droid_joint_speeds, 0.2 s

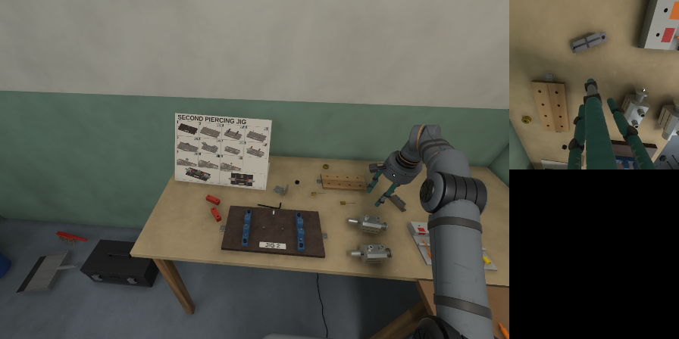R joints 68 -55 60 39 -21 87 4, 648 -248 68, 14 5 -99, -69 -71 -13, 57. Torso joints 672. Base. Camera 24 176 714, 75 7 -66, 9 -100 0

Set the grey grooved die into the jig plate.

[-0.70, 1.31, 0.26, -0.50, 0.02, 0.31, -1.03, 0.55, -0.001, 0.000, 0.000, 0.00]
